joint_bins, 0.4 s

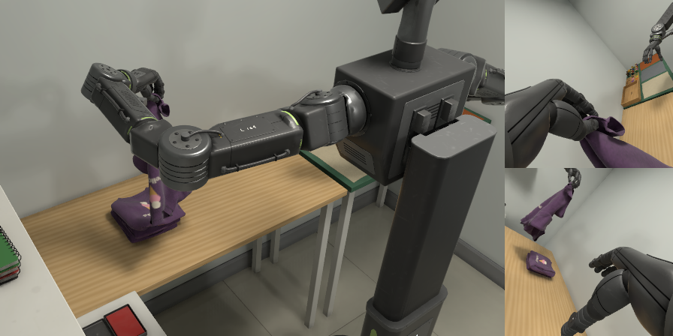R joints -11 67 -18 124 117 -19 -67, 403 -175 332, 32 47 -82, 46 68 57, 81, tips 13 -10 103, 18 89 104, 4 90 105, -11 90 102, -23 88 85. L joints 70 90 -63 90 150 -68 -72, 459 392 542, 21 -42 -88, -41 78 -47, 0, tips 13 -36 103, 18 -48 105, 3 -48 105, -11 -44 102, -23 -45 91. Torso joints 939. Base. Camera -595 901 1181, 64 -49 -59, -59 -81 3

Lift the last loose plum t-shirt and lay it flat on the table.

129 128 127 128 127 128 129 255 128 128 128 128 128 128 128 128 128 128 128 128 128 128 128 128 128 128 127 128 128 128 0 128 128 128 128 128 128 128 128 128 128 128 128 128 128 128 128 128 128 128
